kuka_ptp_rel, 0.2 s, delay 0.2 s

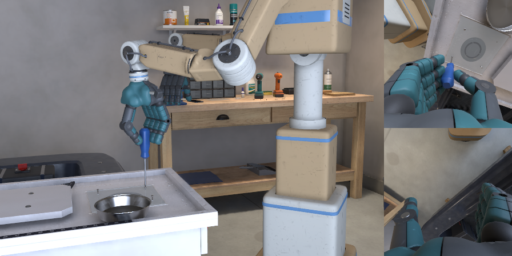R joints 50 12 46 14 -95 -84, 662 -241 236, 0 0 -100, 0 100 0, 156, tips 0 -96 181, 43 93 184, 14 93 184, -14 93 184, -43 93 184. L joints 8 32 94 38 -101 -109, 430 395 176, -2 -9 -100, 41 91 -9, 19, tips 0 27 179, 43 -19 184, 14 -18 184, -14 -19 184, -43 -18 184. Torso joints 736. Camera -326 1503 415, 46 -87 -16, -88 -47 -2

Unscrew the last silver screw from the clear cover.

R: PTP_REL {A1 -0.03, A2 0.00, A3 0.07, A4 -0.01, A5 -0.03, A6 0.01}
L: PTP_REL {A1 0.91, A2 -0.75, A3 -0.80, A4 -1.99, A5 -1.63, A6 -21.57}
L: GRIP(4.5)
